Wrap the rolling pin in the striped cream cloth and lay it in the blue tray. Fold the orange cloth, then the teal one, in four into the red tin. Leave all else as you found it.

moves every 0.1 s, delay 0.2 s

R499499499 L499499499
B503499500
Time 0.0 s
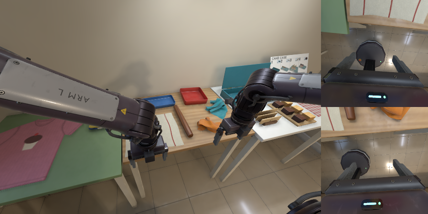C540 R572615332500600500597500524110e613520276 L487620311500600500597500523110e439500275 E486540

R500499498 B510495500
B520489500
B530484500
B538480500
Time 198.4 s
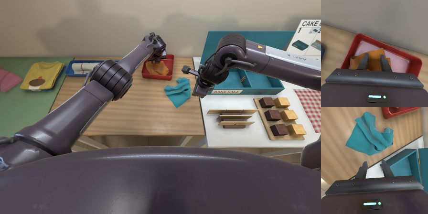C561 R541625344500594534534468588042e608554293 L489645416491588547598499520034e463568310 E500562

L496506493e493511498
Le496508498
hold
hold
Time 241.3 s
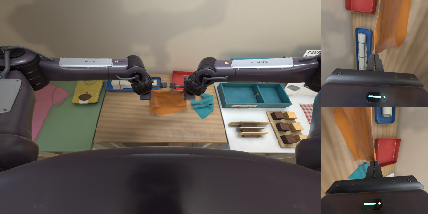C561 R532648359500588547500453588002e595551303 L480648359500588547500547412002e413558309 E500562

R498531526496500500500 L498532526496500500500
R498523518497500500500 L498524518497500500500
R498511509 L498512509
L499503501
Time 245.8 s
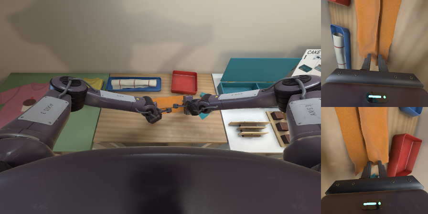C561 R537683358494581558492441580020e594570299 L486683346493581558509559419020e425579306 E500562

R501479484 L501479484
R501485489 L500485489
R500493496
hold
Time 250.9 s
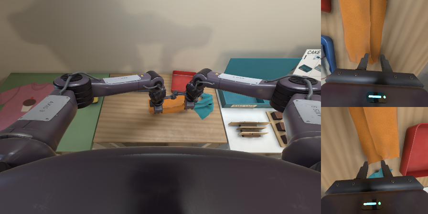C561 R538676349499599514498486599038e592572300 L494677342499599511510511401035e431578308 E500562

hold
R500500498500500500500
hold
R499499499
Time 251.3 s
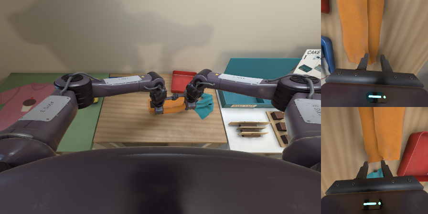C561 R538676349498599514490486599038e592571300 L494677341499599511510511401035e431578308 E500562

hold
R499498499
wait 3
R499508495495500499500e488501507 L500507497496500500500
R499516492491500499500 L500514496493500499500
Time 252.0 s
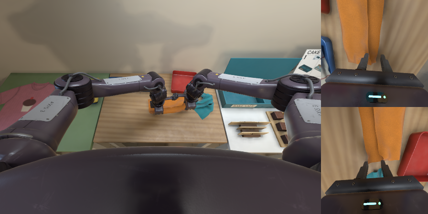C561 R538676349498599514491486599038e592571300 L494677341499599511510511401035e431578308 E500562

R499519493491500499500 L500517497493500499500
R499518494493500499500 L499517498495500499500
R499516495496500500500 L500516497497500500500
R499513497 L499513498499500500500
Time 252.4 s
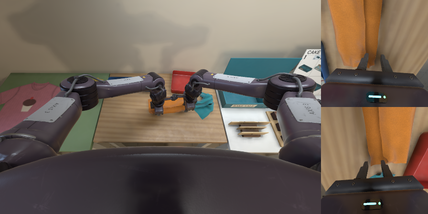C561 R538683346500600502491498600038e585574303 L495683340500600502510502401035e436582307 E500562

R500508498 L499507499
hold
R500503499499499499497
hold
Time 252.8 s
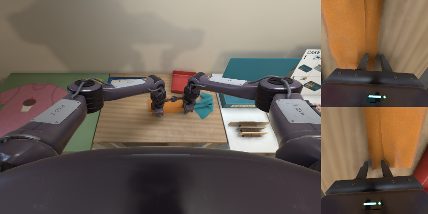C561 R538687346499600501491499600038e583576304 L495687341500600501510501400035e438583307 E500562

R500503498499500500500
R500503498
hold
hold
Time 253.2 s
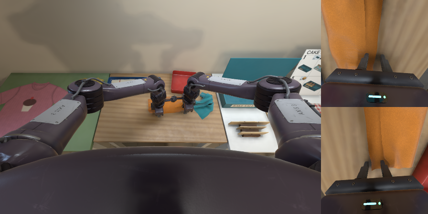C561 R538687347500600501490499600035e583576304 L495687341500600501510501400035e438583307 E500562

R501503498499500500465 L498503498499500500465
hold
hold
L497503498
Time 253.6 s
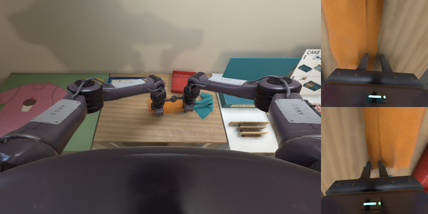C561 R538687347500600501490499600009e583576304 L495687341500600501510501400034e438583307 E500562

R501503498 L498503497
hold
hold
hold
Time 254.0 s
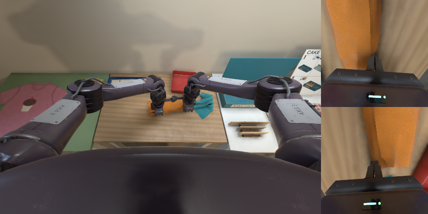C561 R538687347500600500490500600002e583576304 L495687341500600501510501400002e438583307 E500562

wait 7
R501502498 L498502498
R501496498 L499496498
R500489498 L499490498
R499485499 L499485499
R499485498 L499485498
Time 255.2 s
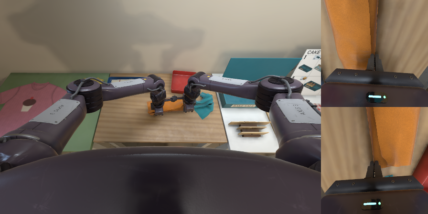C561 R538685345500600500490500600002e584575303 L494685340500600500510500400002e437582306 E500562

R500491498 L499491498
hold
hold
hold
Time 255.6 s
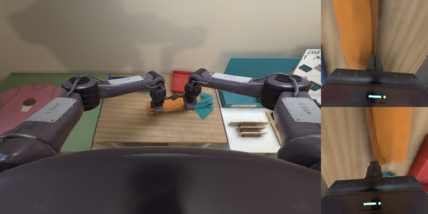C561 R538681346500600500490500600002e586573303 L494682340500600500510500400002e436581307 E500562

hold
hold
hold
R500499498
hold
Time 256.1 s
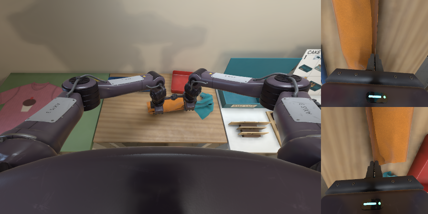C561 R538682346500600500490500600002e586573303 L494682340500600500510500400002e436581307 E500562

hold
R499485498505500500500 L499484499505500500500
R499469497509501500500 L498469499509501500500
R499457496512502500500 L497458500512502500500
